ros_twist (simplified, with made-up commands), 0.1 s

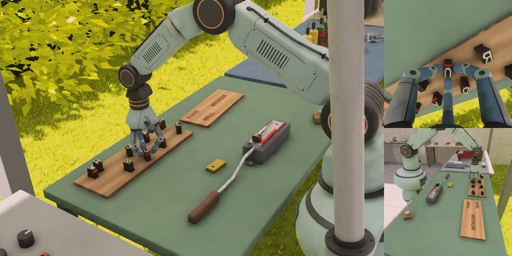R 577 20 45, -1 -1 -100, 88 48 -1, 28, tips 0 -22 147, 19 11 147, -20 11 147. Base. Camera -230 879 745, 52 -71 -48, -82 -56 -5

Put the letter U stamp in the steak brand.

twist: {linear: {x: 0.002, y: 0.000, z: -0.015}, angular: {x: 0.00, y: 0.00, z: 0.00}}
gripper: {position: 0.020}
thumb: {thumb_x: 0.000, thumb_y: 0.023, thumb_z: 0.000}
index: {index_x: 0.000, index_y: 0.000, index_z: 0.000}
middle: {middle_x: 0.015, middle_y: -0.013, middle_z: 0.000}
cmd_vel: {linear: {x: 0.000, y: 0.000}, angular: {z: 0.00}}
